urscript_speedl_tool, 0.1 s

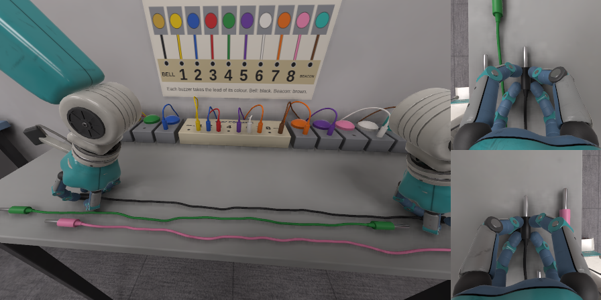R 376 261 168, 56 83 -4, -64 40 -66, 17, tips 0 -14 123, 15 0 124, 0 17 121, -17 0 121. L -282 261 218, -56 83 4, -53 -39 75, 18, tips 0 14 123, 16 0 123, 0 -18 121, -17 0 121. Base. Head 0 35. Camera 277, 0 57 82, 100 0 0

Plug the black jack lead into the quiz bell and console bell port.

speedl(in_tool([0.000, 0.000, 0.000, 0.00, 0.00, 0.00]), a=5) # right
rq_move(219) # right
set_thumb([0.000, 0.014, 0.000]) # right
set_index([-0.015, 0.000, 0.001]) # right
set_middle([0.000, 0.000, 0.000]) # right
set_ring([0.000, 0.000, 0.000]) # right
speedl(in_tool([0.000, 0.000, 0.000, 0.00, 0.00, 0.00]), a=5) # left
rq_move(220) # left
set_thumb([0.000, -0.015, 0.001]) # left
set_index([-0.013, 0.000, 0.000]) # left
set_middle([0.000, 0.000, 0.000]) # left
set_ring([0.000, 0.000, 0.000]) # left
set_base([0.000, 0.000, 0.00])
set_head([0.00, 0.00])
